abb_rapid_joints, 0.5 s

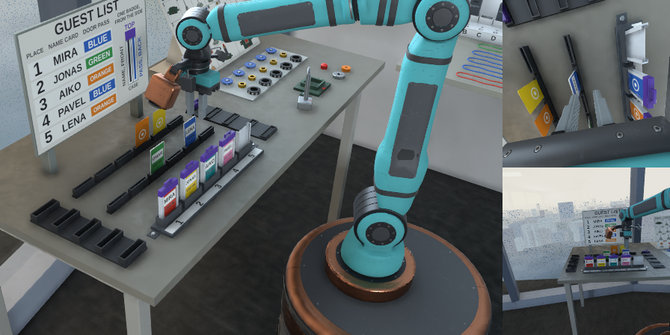R joints -17 -7 113 0 74 -68, 552 153 904, -1 0 -100, -100 9 1, 24. Camera -102 1331 1666, 32 -76 -57, -91 -42 6
MoveAbsJ [-17.2,-6.9,112.8,0.3,74.3,-67.9], vmax, fine, tool0;
g_MoveTo 24.3;

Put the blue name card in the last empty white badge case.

MoveAbsJ [-16.1,-5.2,112.1,0.1,73.0,-69.0], vmax, fine, tool0;
